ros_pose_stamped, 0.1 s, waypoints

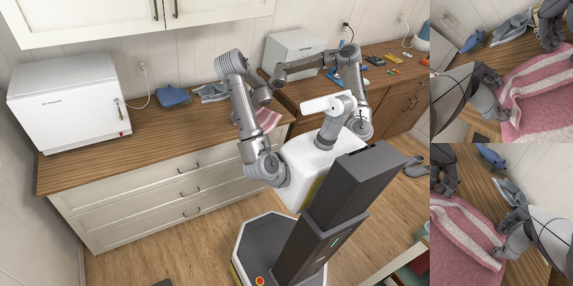R 652 -112 470, 1 0 -100, 85 53 1, 40, tips 14 23 134, 25 79 135, 6 79 135, -11 79 131. L 550 23 470, -4 -3 -100, -85 -53 5, 61, tips 12 -12 133, 24 -89 133, 7 -88 133, -11 -82 131. Base. Camera -358 633 1375, 63 -31 -71, -42 -91 3
right_pose: {position: {x: 0.6521, y: -0.1124, z: 0.4702}, orientation: {x: 0.484, y: 0.875, z: 0.003, w: 0.002}}
right_gripper: {position: 0.0400}
right_thumb: {thumb_x: 0.0140, thumb_y: 0.0229, thumb_z: 0.1339}
right_index: {index_x: 0.0246, index_y: 0.0793, index_z: 0.1353}
right_middle: {middle_x: 0.0060, middle_y: 0.0789, middle_z: 0.1352}
right_ring: {ring_x: -0.0115, ring_y: 0.0794, ring_z: 0.1313}
left_pose: {position: {x: 0.5500, y: 0.0234, z: 0.4703}, orientation: {x: 0.874, y: -0.485, z: -0.009, w: 0.022}}
left_gripper: {position: 0.0607}
left_thumb: {thumb_x: 0.0123, thumb_y: -0.0115, thumb_z: 0.1326}
left_index: {index_x: 0.0244, index_y: -0.0890, index_z: 0.1332}
left_middle: {middle_x: 0.0067, middle_y: -0.0879, middle_z: 0.1335}
left_ring: {ring_x: -0.0112, ring_y: -0.0816, ring_z: 0.1313}
base: {forward: 0.0000, left: 0.0000, turn_left: 0.000}

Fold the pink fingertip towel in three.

right_pose: {position: {x: 0.6522, y: -0.1128, z: 0.4665}, orientation: {x: 0.484, y: 0.875, z: 0.003, w: 0.001}}
right_gripper: {position: 0.0404}
right_thumb: {thumb_x: 0.0142, thumb_y: 0.0224, thumb_z: 0.1342}
right_index: {index_x: 0.0247, index_y: 0.0797, index_z: 0.1356}
right_middle: {middle_x: 0.0057, middle_y: 0.0789, middle_z: 0.1354}
right_ring: {ring_x: -0.0114, ring_y: 0.0790, ring_z: 0.1317}
left_pose: {position: {x: 0.5477, y: 0.0230, z: 0.4665}, orientation: {x: 0.871, y: -0.491, z: -0.010, w: 0.022}}
left_gripper: {position: 0.0951}
left_thumb: {thumb_x: 0.0093, thumb_y: 0.0055, thumb_z: 0.1306}
left_index: {index_x: 0.0244, index_y: -0.1110, index_z: 0.1312}
left_middle: {middle_x: 0.0057, middle_y: -0.1089, middle_z: 0.1324}
left_ring: {ring_x: -0.0112, ring_y: -0.0976, ring_z: 0.1303}
base: {forward: 0.0001, left: 0.0001, turn_left: 0.000}
